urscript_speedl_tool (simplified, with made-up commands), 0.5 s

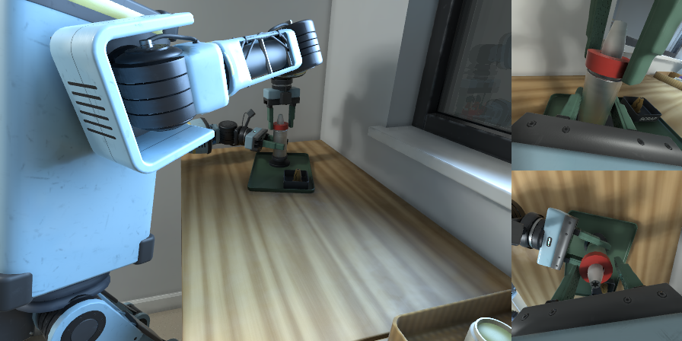R 83 274 977, 1 100 0, 95 -1 32, 63. L 91 342 974, 94 11 -32, -32 0 -95, 47. Base. Camera 421, 0 41 91, 100 1 0

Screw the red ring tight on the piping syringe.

right: speedl(in_tool([0.000, 0.000, -0.001, 0.00, -0.01, -0.80]), a=5)
right: rq_move(110)
left: speedl(in_tool([0.000, 0.000, 0.000, 0.00, 0.00, 0.00]), a=5)
left: rq_move(168)
set_base([0.000, 0.000, 0.000])
